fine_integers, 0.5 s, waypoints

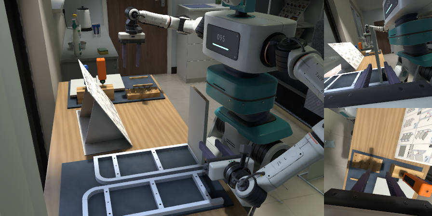R 309 -556 193, 6 0 -100, 100 -6 6, 58. L 302 205 136, -16 -98 -8, -99 16 -2, 45. Base. Camera 798 914 675, -37 -82 -43, -91 41 0
30852,-55636,19333,22514,21238,702,5789,30197,20518,13592,11318,-13653,10694,4487,0,0,0

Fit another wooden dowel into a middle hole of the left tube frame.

21133,-51280,10991,24017,20289,17,5789,30201,20516,13626,11314,-13653,10697,4487,-9,-1,0
